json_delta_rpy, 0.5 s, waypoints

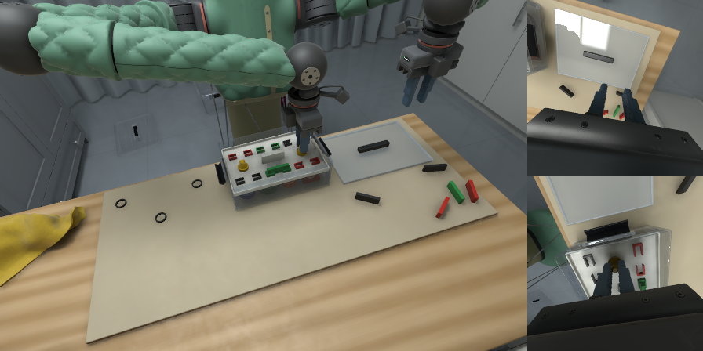R 604 35 95, 0 0 -100, 100 9 0, 13. L 613 301 182, 0 -1 -100, -8 100 -1, 28. Camera 1120 -127 587, -66 7 -74, 19 98 -8

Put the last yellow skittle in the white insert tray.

{"right": {"position": {"x": 1.0, "y": -7.8, "z": 11.7}, "rotation": {"roll": 0.3, "pitch": 0.2, "yaw": 0.3}, "grip": 0.22}, "left": {"position": {"x": 38.8, "y": 20.8, "z": -19.9}, "rotation": {"roll": -0.1, "pitch": 0.1, "yaw": -5.5}, "grip": 0.20}}
